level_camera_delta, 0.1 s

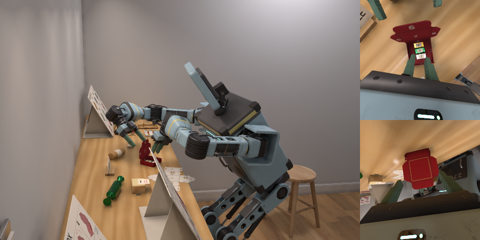R -203 679 1901, 69 64 -34, 44 1 90, 94. L -108 711 1858, -41 89 21, 73 18 66, 24. Base. Camera 789, 1 28 96, 100 -3 0

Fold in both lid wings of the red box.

R500500500 L500500500515474497500
